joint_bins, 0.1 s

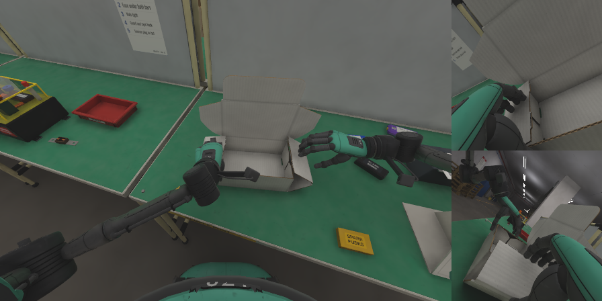R joints 45 76 -65 88 164 -62 -111, 428 -261 104, 14 60 -79, 15 78 61, 65, tips 15 6 125, 21 86 125, 4 87 125, -12 87 122, -28 88 109. L joints 27 29 -59 124 -14 -82 70, 431 22 77, 30 -9 -95, -95 -6 -30, 92, tips 15 2 125, 21 -103 124, 4 -105 124, -13 -95 121, -27 -95 107. Torso joints 279. Base. Head 0 46. Camera 113 1 529, 63 0 -77, 0 -100 0

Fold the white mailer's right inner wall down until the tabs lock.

117 121 140 127 122 130 128 159 128 132 128 128 125 128 128 127 128 128 128 128 128 128 128 128 128 128 128 128 128 128 204 128 129 127 128 128 128 128 128 128 128 128 128 128 128 128 128 128 128 128 128 128
